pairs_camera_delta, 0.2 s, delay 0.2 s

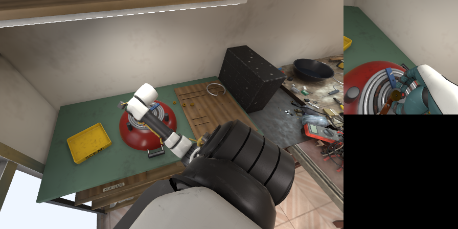R -163 -19 760, -1 63 78, -48 -68 55, 28, tips 15 26 124, 23 68 125, 6 68 125, -10 40 63, -21 39 57. Base. Head -51 51. Camera 732, 0 -63 -78

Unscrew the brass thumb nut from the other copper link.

position x=+0 y=+3 z=+4 rotation rx=+0.2 ry=+32.2 rz=+38.6 thumb thumb_x=-1 thumb_y=+0 thumb_z=+0 index index_x=+0 index_y=+0 index_z=+0 middle middle_x=+0 middle_y=-1 middle_z=+0 ring ring_x=+0 ring_y=+0 ring_z=+3 little little_x=+0 little_y=+1 little_z=+2 | base forward=+0 left=+0 turn_left=+0.0
